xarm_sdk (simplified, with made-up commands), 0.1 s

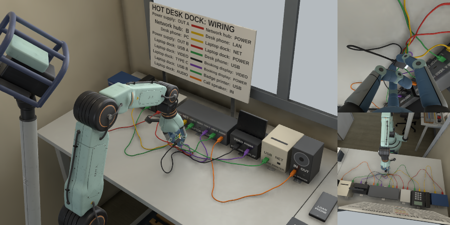R 474 25 82, 12 0 -99, 99 -3 12, 25, tips 0 28 102, 16 6 149, -15 6 149. Base. Camera -504 -884 1179, 59 56 -58, 65 -76 -7
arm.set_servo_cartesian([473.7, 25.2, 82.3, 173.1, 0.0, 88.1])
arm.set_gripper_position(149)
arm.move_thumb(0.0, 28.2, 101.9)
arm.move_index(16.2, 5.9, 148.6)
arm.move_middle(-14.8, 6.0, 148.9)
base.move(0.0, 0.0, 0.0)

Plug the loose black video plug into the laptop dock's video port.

arm.set_servo_cartesian([489.9, 20.2, 84.5, 172.7, 0.2, 87.8])
arm.set_gripper_position(58)
arm.move_index(-6.1, 3.9, 138.3)
arm.move_middle(7.5, 3.8, 138.6)
